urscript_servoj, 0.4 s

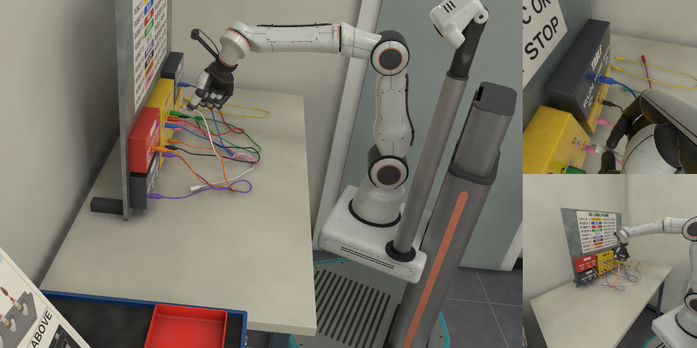R joints -18 6 93 -36 70 88, 660 169 142, 29 50 -82, 32 -86 -41, 0, tips 25 52 155, 26 79 157, 9 64 88, -14 61 79, -32 60 72. Torso joints 310. Base. Camera -102 1474 918, 30 -78 -55, -90 -42 11
servoj([-0.3155, 0.1057, 1.6228, -0.6229, 1.2278, 1.5320])
rq_move(255)
set_thumb([0.025, 0.052, 0.155])
set_index([0.026, 0.079, 0.157])
set_middle([0.009, 0.064, 0.088])
set_ring([-0.014, 0.061, 0.079])
set_little([-0.032, 0.060, 0.072])
set_torso([0.310])
set_base([0.000, 0.000, 0.0000])

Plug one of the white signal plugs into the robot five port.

servoj([-0.3167, 0.1275, 1.5938, -0.6243, 1.2267, 1.5150])
set_thumb([0.025, 0.059, 0.152])
set_index([0.027, 0.072, 0.154])
set_ring([-0.015, 0.061, 0.079])
set_little([-0.031, 0.060, 0.072])
set_base([0.000, 0.000, 0.0004])
